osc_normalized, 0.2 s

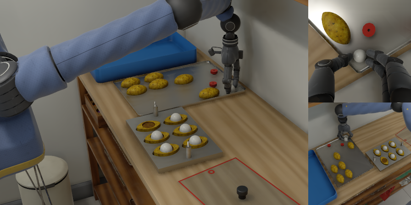R 956 -117 26, 0 0 -100, 75 66 0, 36, tips 0 -30 177, 15 28 178, -15 28 178. Base. Camera -161 -1623 958, 40 79 -47, 87 -48 -6

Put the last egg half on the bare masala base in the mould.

[0.000, 0.000, 0.000, 0.000, 0.000, 0.000, 0.66, 0.000, 0.016, 0.000, 0.000, -0.016, 0.000, 0.000, -0.016, 0.000, 0.000, 0.000, 0.000]
